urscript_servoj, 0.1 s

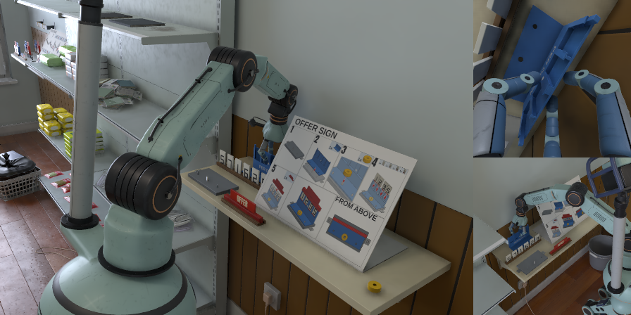R joints -21 45 65 8 54 18, 594 279 930, 8 20 -98, 100 -3 7, 36, tips 0 -26 147, 22 13 146, -22 13 146. Torso joints 263. Base. Camera -404 -780 1527, 57 72 -38, 79 -61 3
servoj([-0.3714, 0.7844, 1.1352, 0.1326, 0.9399, 0.3201])
rq_move(191)
set_thumb([0.000, -0.026, 0.147])
set_index([0.022, 0.013, 0.146])
set_middle([-0.022, 0.013, 0.146])
set_torso([0.263])
set_base([0.000, 0.000, 0.0000])

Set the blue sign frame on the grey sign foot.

servoj([-0.3713, 0.7838, 1.1360, 0.1328, 0.9395, 0.3197])
rq_move(208)
set_thumb([0.000, -0.021, 0.147])
set_index([0.018, 0.011, 0.146])
set_middle([-0.018, 0.011, 0.146])
